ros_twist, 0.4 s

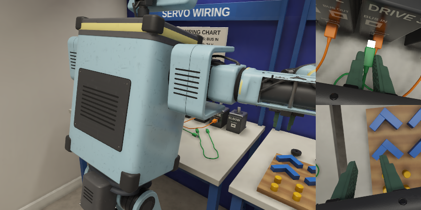R 394 -405 222, 30 5 -95, 14 -99 -1, 36. L 584 221 112, 50 0 -87, 1 -100 0, 15. Base. Camera -494 -508 566, 73 60 -34, 64 -77 2

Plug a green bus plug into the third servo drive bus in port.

right_twist: {linear: {x: 0.000, y: 0.000, z: 0.000}, angular: {x: 0.00, y: 0.00, z: 0.00}}
right_gripper: {position: 0.036}
left_twist: {linear: {x: 0.052, y: 0.007, z: -0.001}, angular: {x: 0.00, y: 0.02, z: -0.05}}
left_gripper: {position: 0.000}
cmd_vel: {linear: {x: 0.000, y: 0.000}, angular: {z: 0.000}}
